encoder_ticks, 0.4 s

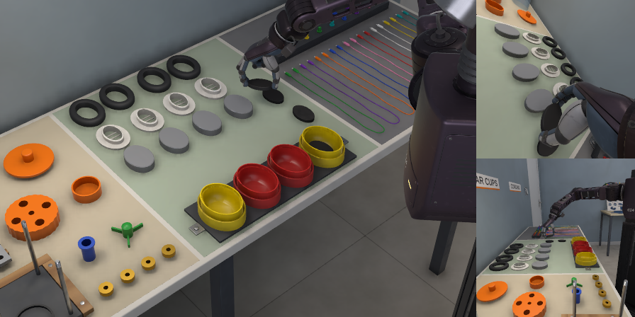R joints 78 98 -98 110 66 -43 40, 387 -450 68, -6 7 -100, 96 -27 -8, 54, tips 13 6 104, 20 71 105, 5 74 105, -9 35 51, -18 34 46. Torso joints 629. Base. Camera 313 895 1061, 7 -74 -67, -100 -8 -1
2940,3162,937,3295,2800,1562,2500,54,13,6,104,20,71,105,5,74,105,-9,35,51,-18,34,46,629,0,0,2048

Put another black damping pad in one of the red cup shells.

2936,3130,929,3444,2540,1364,2946,39,13,11,104,20,70,105,5,70,105,-9,35,50,-18,34,46,629,0,0,2048
